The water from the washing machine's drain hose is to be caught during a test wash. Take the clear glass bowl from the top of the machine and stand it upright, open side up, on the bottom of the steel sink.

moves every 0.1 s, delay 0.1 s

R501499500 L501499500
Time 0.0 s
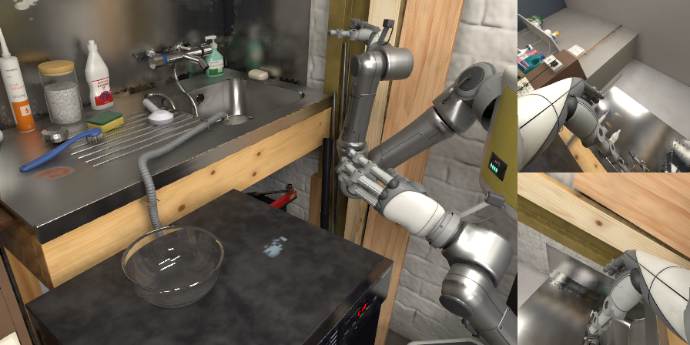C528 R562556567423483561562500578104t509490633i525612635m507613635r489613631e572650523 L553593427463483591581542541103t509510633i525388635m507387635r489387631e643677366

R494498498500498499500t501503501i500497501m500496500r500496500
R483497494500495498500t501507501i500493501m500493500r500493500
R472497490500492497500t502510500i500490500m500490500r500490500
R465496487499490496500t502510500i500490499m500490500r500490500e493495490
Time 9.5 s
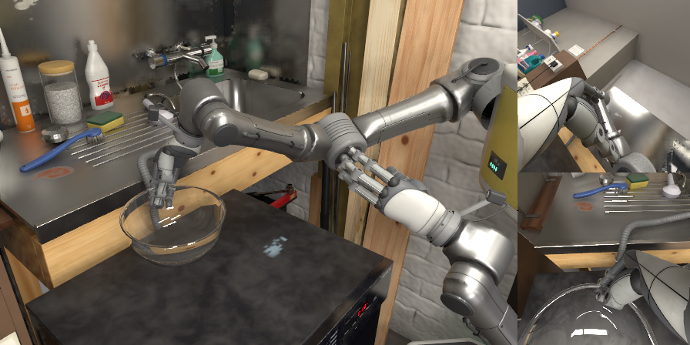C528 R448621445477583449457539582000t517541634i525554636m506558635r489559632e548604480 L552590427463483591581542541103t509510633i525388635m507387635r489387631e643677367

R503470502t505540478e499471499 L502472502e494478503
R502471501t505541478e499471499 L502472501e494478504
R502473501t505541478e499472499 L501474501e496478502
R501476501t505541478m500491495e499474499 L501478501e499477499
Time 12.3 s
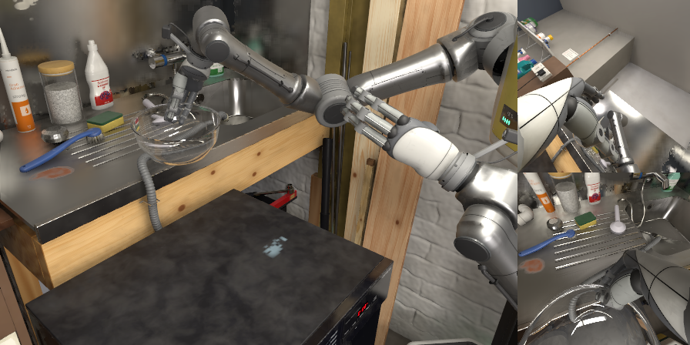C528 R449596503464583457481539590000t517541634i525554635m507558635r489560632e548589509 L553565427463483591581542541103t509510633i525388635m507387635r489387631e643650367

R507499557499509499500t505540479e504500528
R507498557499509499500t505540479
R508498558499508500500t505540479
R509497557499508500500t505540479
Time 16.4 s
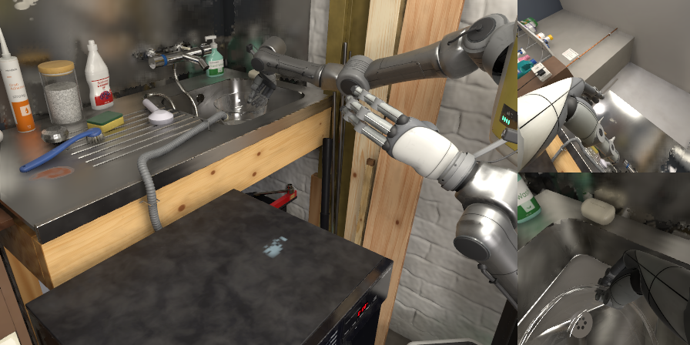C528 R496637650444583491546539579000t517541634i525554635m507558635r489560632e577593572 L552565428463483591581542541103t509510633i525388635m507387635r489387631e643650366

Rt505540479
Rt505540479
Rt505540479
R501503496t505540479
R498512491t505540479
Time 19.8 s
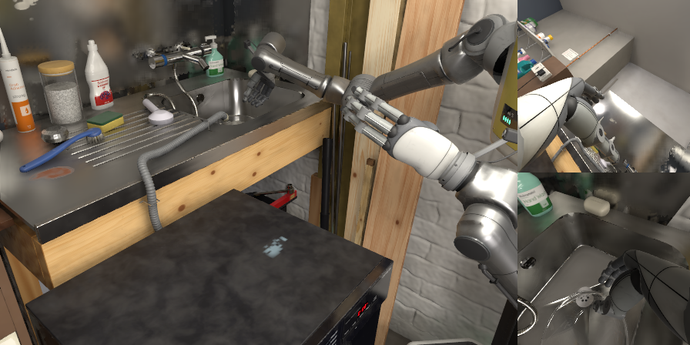C528 R493627631443582494546539580040t514523634i525578635m506579635r488580632e580605566 L553565428463483591581542541103t509510633i525388635m507387635r489387631e643650366

R493466495501500502500t499494500m500506500r500506500
R494469496501500502500m500502500
R496479497
R499489498
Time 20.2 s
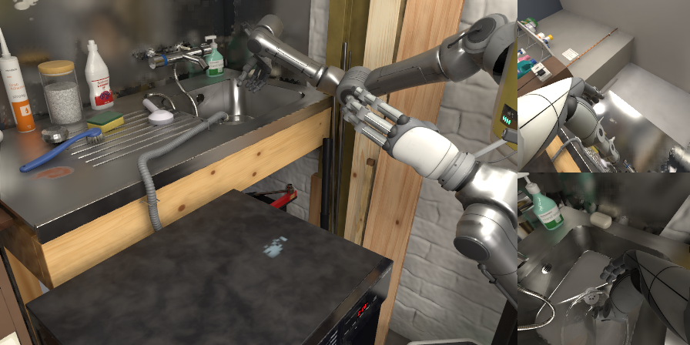C528 R490614629441581495546539580059t513514634i525588635m506588635r488589632e575599566 L553565428463483591581542541103t509510633i525388635m507387635r489387631e643650366

hold
hold
hold
hold
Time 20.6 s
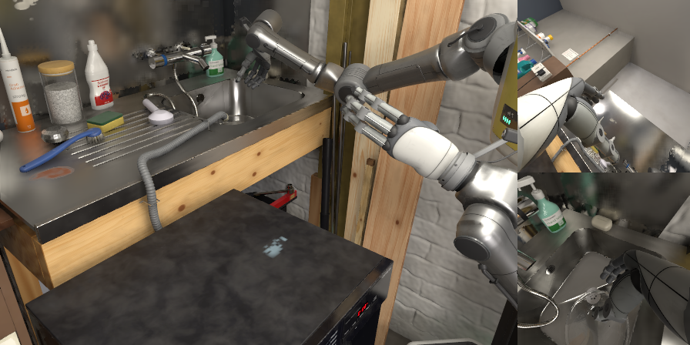C528 R489611629441581495546539580059t512513634i525588635m506588635r488589632e574597566 L553565428463483591581542541103t509510633i525388635m507387635r489387631e643650366

R501499499
hold
R501499499
hold
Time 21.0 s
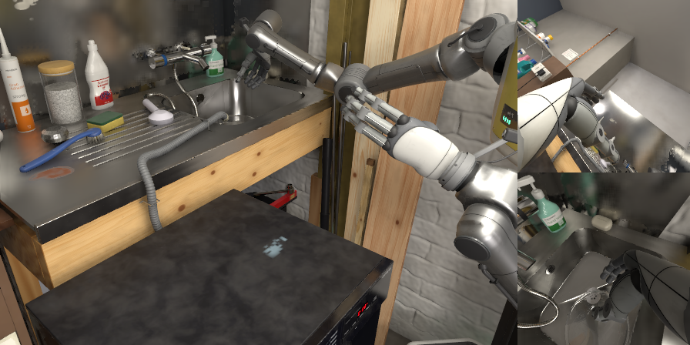C528 R489611629441581495546539580059t512513634i525588635m506588635r488589632e574597566 L553565428463483591581542541103t509510633i525388635m507387635r489387631e643650366

hold
hold
hold
hold
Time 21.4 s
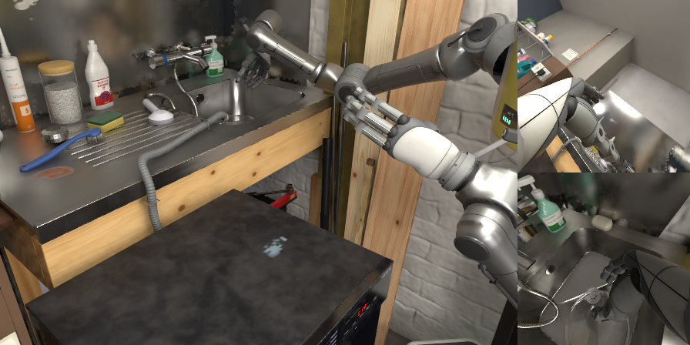C528 R489611629441581495546539580059t512513634i525588635m506588635r488589632e574597566 L553565428463483591581542541103t509510633i525388635m507387635r489387631e643650366

done
